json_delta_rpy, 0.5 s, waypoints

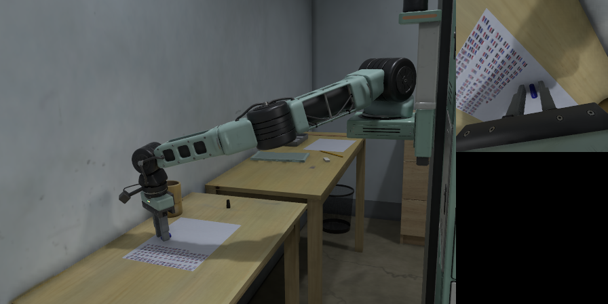R 768 211 17, -4 -7 -100, 86 -51 0, 26. Camera 110 1148 498, 42 -88 -22, -91 -42 -5

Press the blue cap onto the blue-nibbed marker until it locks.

{"arm": {"position": {"x": 0.8, "y": 0.1, "z": -3.1}, "rotation": {"roll": 0.2, "pitch": -0.2, "yaw": 0.4}, "grip": 0.00}}
